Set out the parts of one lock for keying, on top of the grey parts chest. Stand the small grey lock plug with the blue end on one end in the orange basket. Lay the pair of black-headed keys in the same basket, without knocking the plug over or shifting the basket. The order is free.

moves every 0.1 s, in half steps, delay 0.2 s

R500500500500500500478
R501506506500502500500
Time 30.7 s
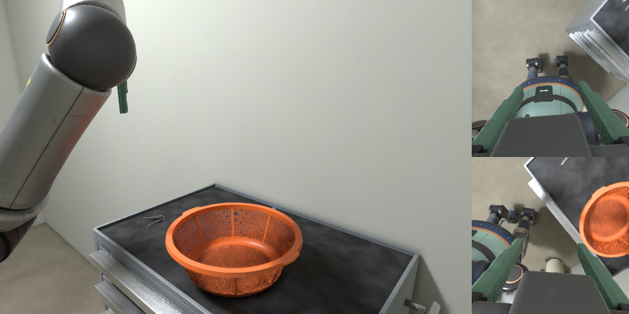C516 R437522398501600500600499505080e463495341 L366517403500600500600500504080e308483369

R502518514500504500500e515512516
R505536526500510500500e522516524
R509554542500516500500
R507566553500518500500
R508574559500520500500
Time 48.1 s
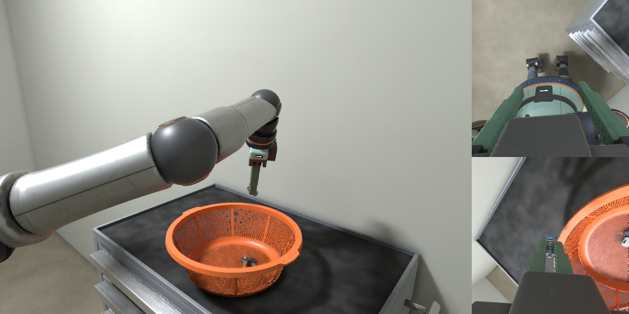C516 R510575432489592537491536407011e485526348 L366517403500600500600500504080e308483369

R468518436494514545500
R467524438492514544500
R465526436492514544500
R465528436492512544500
R467536445490510540500
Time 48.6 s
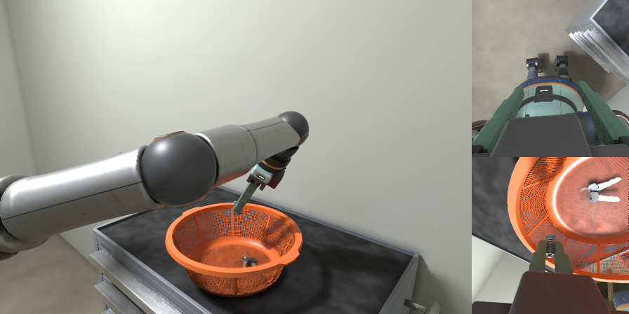C516 R501579415456582535465521409011e485529337 L366517403500600500600500504080e308483369

R467546458489508534500
R468556476493504522500
R472564491496502512500
R477560500498502506500
R485550506
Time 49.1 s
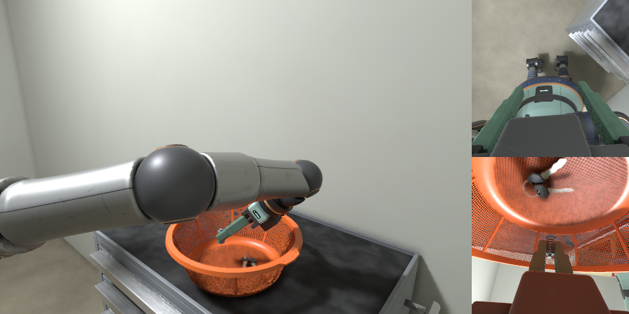C516 R492592403435568534455501411011e485532332 L366517403500600500600500504080e308483369

R492536504
R497524500
R500514500
R500510500
R500512500
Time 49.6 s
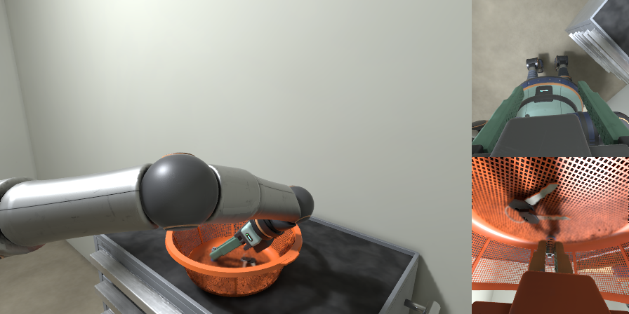C516 R489602404434567535454501411011e486534333 L365516403500600500600500504080e308483369

hold
hold
R500510500
R500508500
R500506500
R500504500498498499523
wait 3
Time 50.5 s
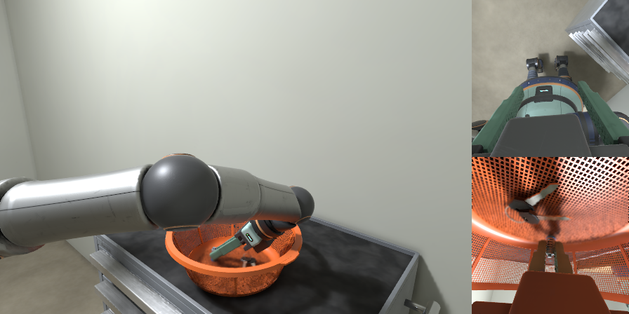C516 R489602404433566534455500411015e486535333 L365517403500600500600500504080e308483369

hold
hold
R503498500
R507494498
R512488494
R518480489
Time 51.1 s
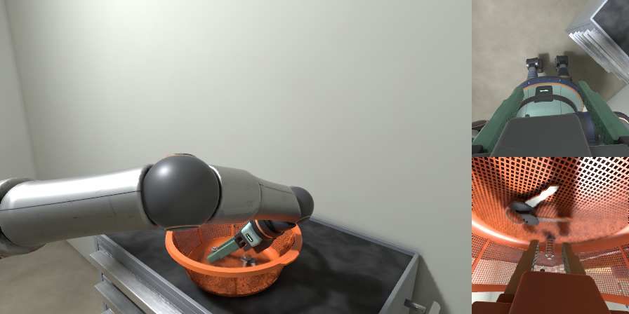C516 R489602404434567534455500411034e486535334 L366517403500600500600500504080e308483369

R528472483500500500540
R533462482500500500540
R535450484500500500540
R530438483500500500536
R526428485
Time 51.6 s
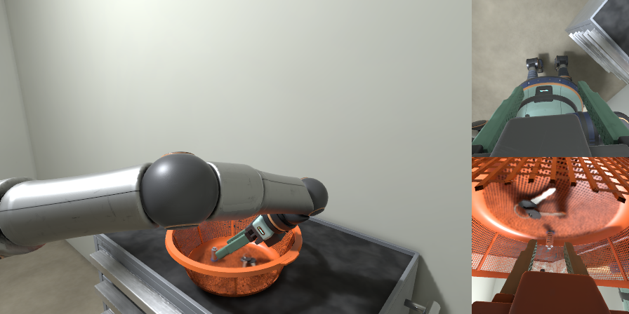C516 R495596401434567534455500411044e486534333 L366517403500600500600500504080e308483369

R526418485
R525418486
R523422490e498486519
R520430490
R513448492
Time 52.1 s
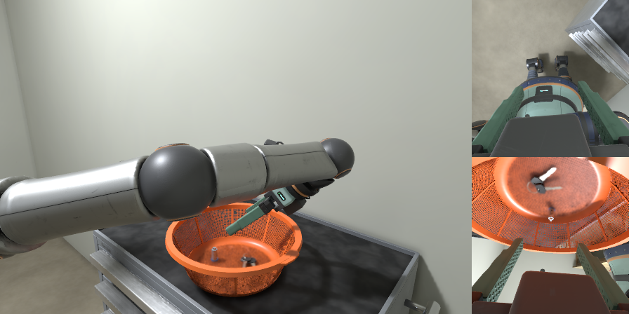C516 R504575396434567534455500411080e485532334 L366517403500600500600500504080e308483369

R509468494
R506486499
R502496501
R500500500
hold
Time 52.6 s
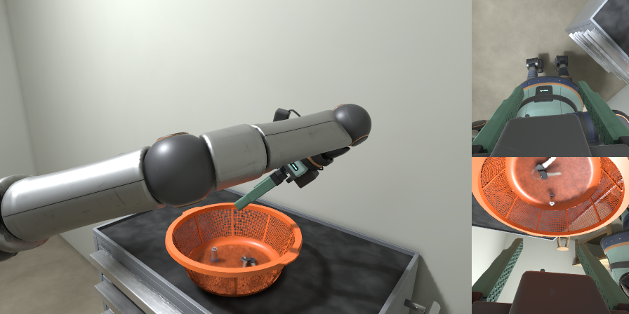C516 R507563395434567534455500411080e485530339 L366517403500600500600500504080e308484369

hold
hold
hold
hold
hold
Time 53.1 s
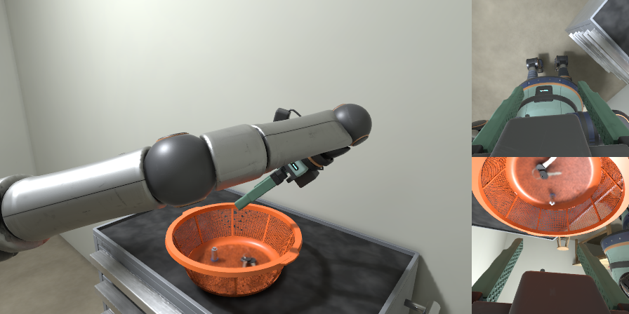C516 R507563395434567534455500411080e485530339 L366517403500600500600500504080e308484369

hold
hold
hold
hold
hold
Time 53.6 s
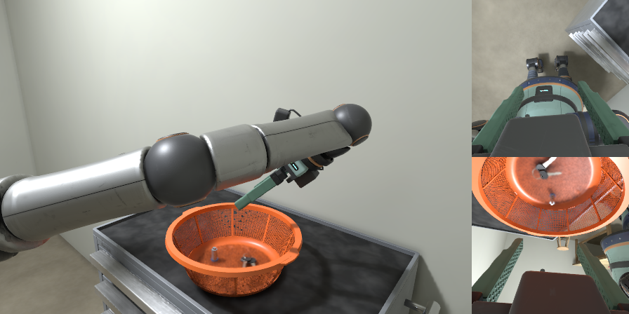C516 R507563395434567534455500411080e485530339 L366517403500600500600500504080e308484369

done
